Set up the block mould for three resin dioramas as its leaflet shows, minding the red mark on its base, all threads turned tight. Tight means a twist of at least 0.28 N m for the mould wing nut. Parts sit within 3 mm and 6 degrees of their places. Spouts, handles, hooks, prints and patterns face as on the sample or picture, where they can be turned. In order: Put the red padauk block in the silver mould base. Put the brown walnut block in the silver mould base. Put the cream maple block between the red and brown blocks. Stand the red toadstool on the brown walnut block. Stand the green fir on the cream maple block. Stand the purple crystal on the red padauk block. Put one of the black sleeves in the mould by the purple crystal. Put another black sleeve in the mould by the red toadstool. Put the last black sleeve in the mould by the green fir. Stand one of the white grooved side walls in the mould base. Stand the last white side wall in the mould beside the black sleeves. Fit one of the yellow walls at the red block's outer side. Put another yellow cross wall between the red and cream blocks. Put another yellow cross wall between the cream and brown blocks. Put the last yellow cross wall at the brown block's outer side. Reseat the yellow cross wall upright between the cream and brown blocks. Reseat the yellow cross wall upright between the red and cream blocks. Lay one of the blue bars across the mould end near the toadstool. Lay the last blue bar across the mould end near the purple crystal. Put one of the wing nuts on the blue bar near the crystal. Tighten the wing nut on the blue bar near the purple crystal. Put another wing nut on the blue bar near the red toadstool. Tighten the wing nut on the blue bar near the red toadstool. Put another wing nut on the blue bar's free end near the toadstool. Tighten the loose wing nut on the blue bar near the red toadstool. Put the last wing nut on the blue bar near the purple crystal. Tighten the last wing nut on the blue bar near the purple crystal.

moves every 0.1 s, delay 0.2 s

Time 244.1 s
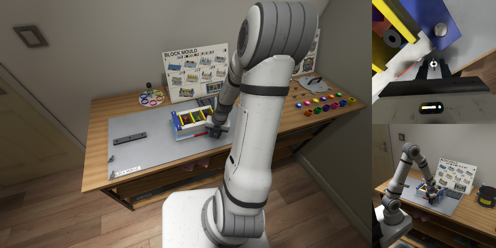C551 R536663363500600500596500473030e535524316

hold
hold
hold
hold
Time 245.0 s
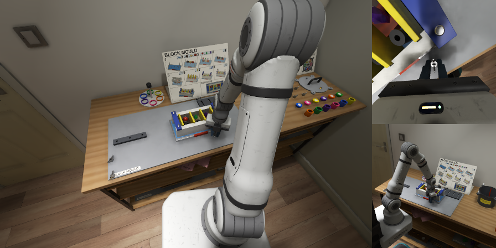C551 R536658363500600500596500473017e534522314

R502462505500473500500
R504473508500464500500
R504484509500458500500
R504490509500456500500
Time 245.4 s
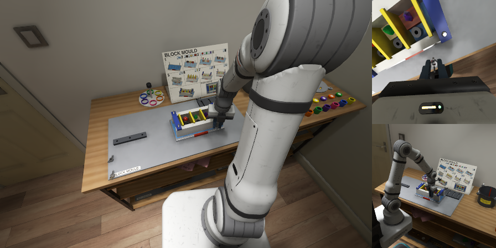C551 R537641365500600500600500507017e534516299

R504491509500455500500
R504491509500455500500
R504491509500455500500
R504491509500455500500
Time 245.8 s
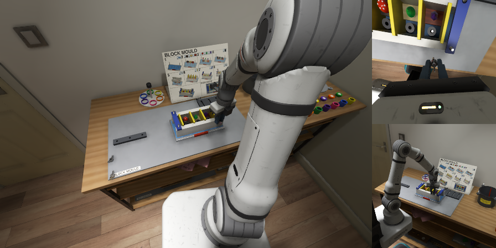C551 R539636368500600500575500566017e534516299

R504491509500455500500
R504492509500455500500
R504492509500455500500
R504493509501455500500
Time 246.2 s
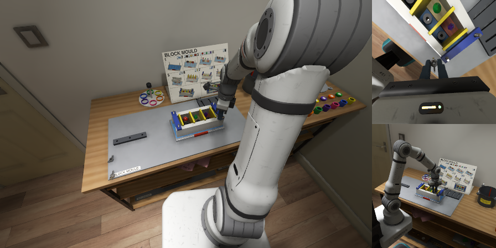C551 R541633372500600500520500598017e535516300

R504494509501455500500
R504495509500455500500
R504495509500455500500
R504496509500456500500
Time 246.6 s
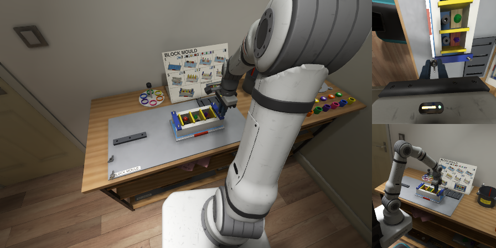C551 R542630376500600500456500590017e535517301

R504498508500459500500
R503504506500468500500
R502509504500478501500
R501509502500488500500
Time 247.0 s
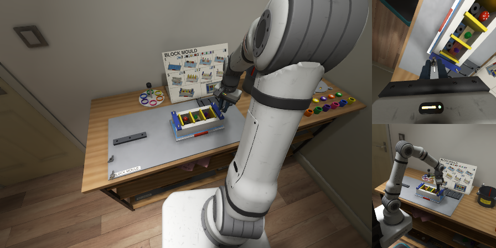C551 R544630379500600500414500552017e536518304

R501507501500495500500
R500505500500498500500
R500503500
hold
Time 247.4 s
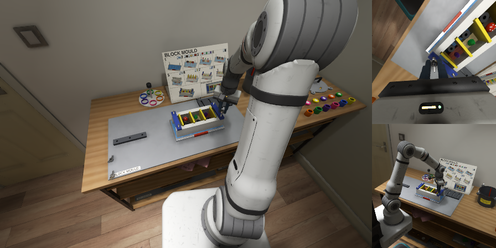C551 R544633380500600500409500541017e536519306

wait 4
R500501500
R500504500
R500505499501500500500
R500505499
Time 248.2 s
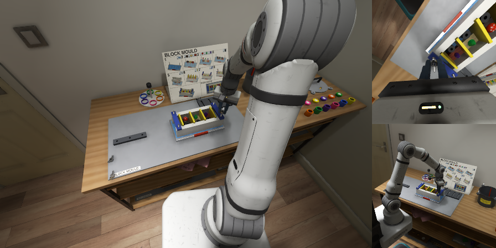C551 R544634380500600500409500541017e536519307

R500505500
R500505500
R500505500
R500505500
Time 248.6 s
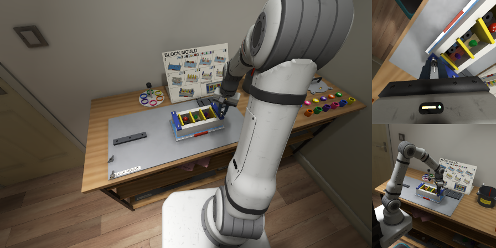C551 R544636380500600501409500541017e537519308

R500505500
R500505500
R500504500
R500503499
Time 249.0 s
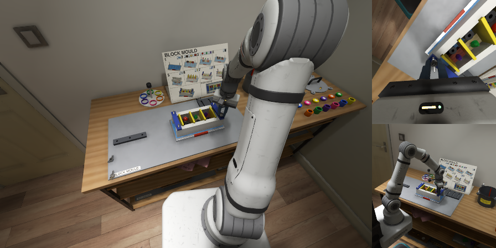C551 R544638380500600501409500541017e537520309

hold
hold
R500502499500523500500
R500502499500545500500
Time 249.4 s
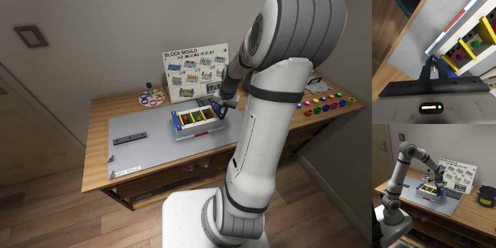C551 R544639380500600501409500541017e537520309

R500502499500555500500
R500502499500556500500
R501501499500557501500
R501501499500553501525
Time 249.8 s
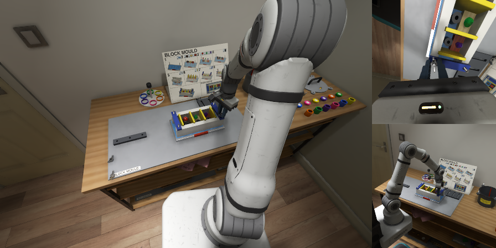C551 R544639380501600501449499586017e537520309

R501501499500535500500
hold
hold
hold
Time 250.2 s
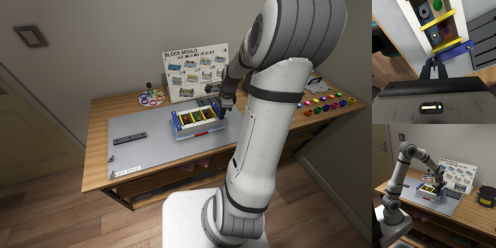C551 R544639380500600501507499600026e537520309

hold
R501499498
R510499491
R518498483
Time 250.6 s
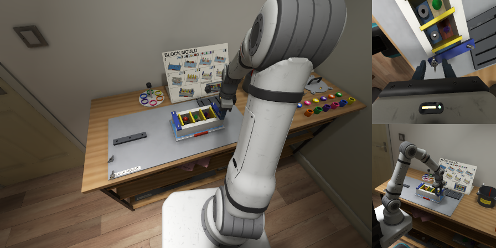C551 R544639380501600501507499600042e537520309

R514498478
R503499477
R489500481
R478500487
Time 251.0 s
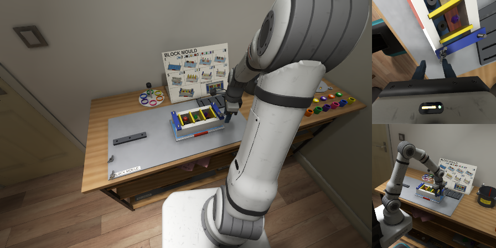C551 R549638373500600501507499600042e538518305

R473500499
R475500509
R485500519
R497500522
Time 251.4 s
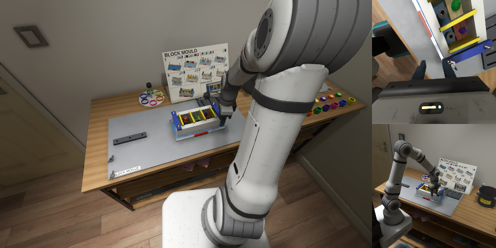C551 R540638370501600501507499600042e535517302

R511500519
R522500513
R527500502
R526500491
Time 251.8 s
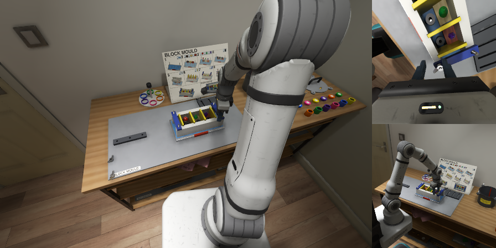C551 R543639378500600501507499600042e536519307

R516499481
R503499477
R489499480
R478500487
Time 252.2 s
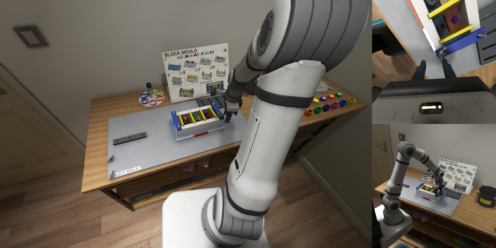C551 R549639373500600501507499600042e538518305

R473500499
R474500509
R484500518
R497500522
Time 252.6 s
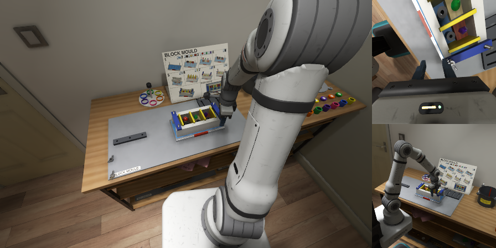C551 R541638370501600501507499600042e535517301

R512500520
R522500513
R526500501
R525500491
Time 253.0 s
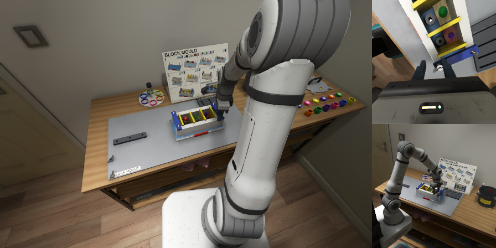C551 R543639378500600501507499600042e536519307

R516499482
R504499477
R489499480
R478500486
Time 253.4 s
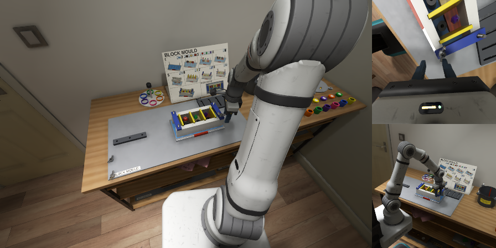C551 R549638372500600501507499600042e538518303

R473500498
R475500509
R485500519
R496500522
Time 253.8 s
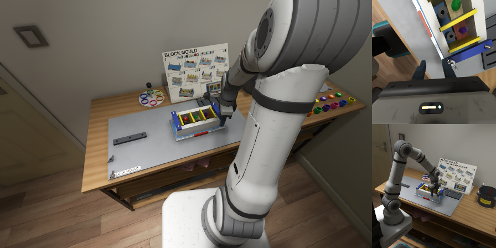C551 R540638370501600501507499600042e535517302

R511500519
R522500514
R527500502
R524500494
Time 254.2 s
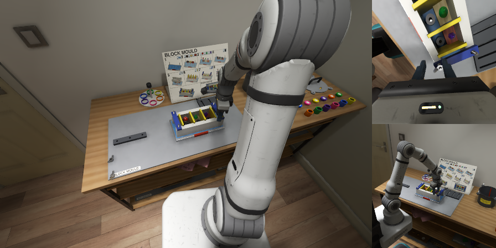C551 R543638378500600501507499600042e536519307

R506501500
R488503510
R486503511
hold
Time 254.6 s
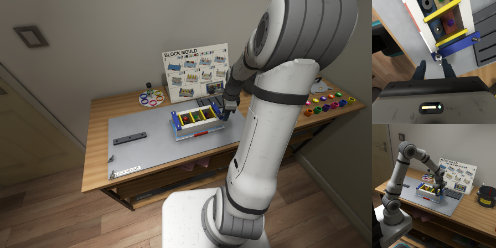C551 R546639379500600501507499600042e537520309

R500499500
R500500500500500500460
R499500500500500500460
R500500499500500500460
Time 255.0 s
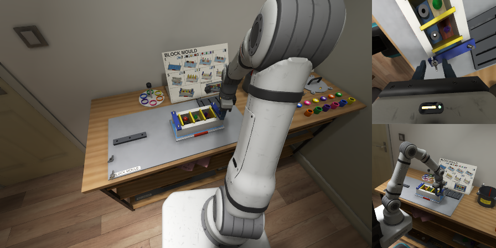C551 R544639380501600501507499600042e537520309

R500500500500500500463
R500500500
hold
hold
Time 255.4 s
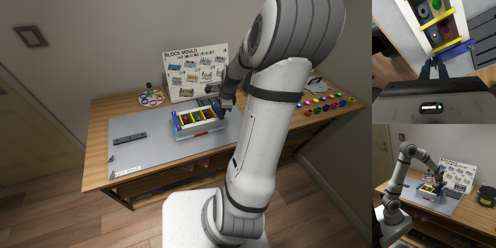C551 R544639380501600501507499600017e537520309

hold
R500500498500503500500
R500500498500517500500
R500500498500532501500
R500500498500540501500
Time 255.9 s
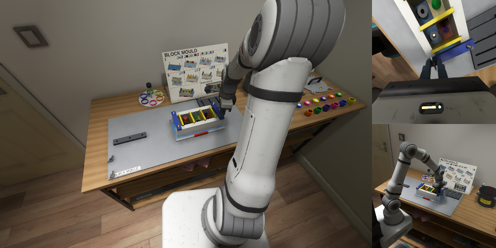C551 R544639380501600501511499599016e537520309

R500500498500542500500
R500500498500543500500
R500500498500543500500
R500500498500542500500
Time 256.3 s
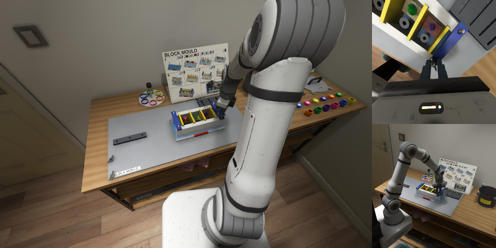C551 R544639380500600501563499578016e537520309

R500500498500542500500
R500500498500542500500
R500500498500543500500
R500500498500543500500
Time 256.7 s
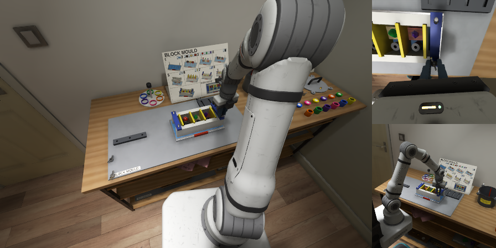C551 R544639380501600501594499535016e537520309

R500500498500542500500
R500500498500542501500
R500500498500543501500
R500500499500543500500
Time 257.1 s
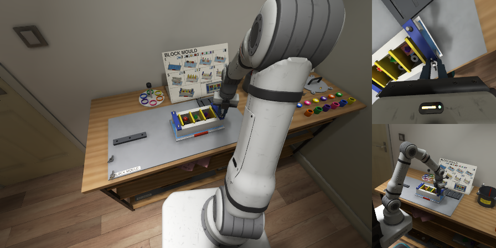C551 R544640380501600501595500469016e537520309

R500500499499541500500
R500500499499532500500
R500500499500523500500
R500500500500494500500
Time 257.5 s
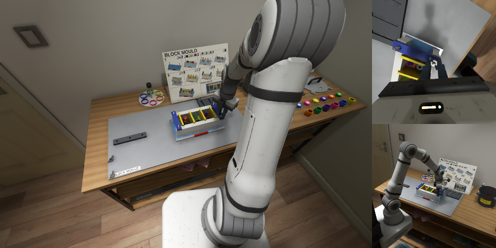C551 R544640380500600501563500422016e537520310

hold
R501500500500492500500
hold
hold
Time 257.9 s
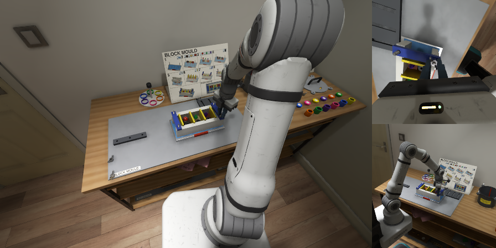C551 R544640380500600501563500422016e537520310

R501500500500498500510
R501500500500498500507
hold
hold
hold
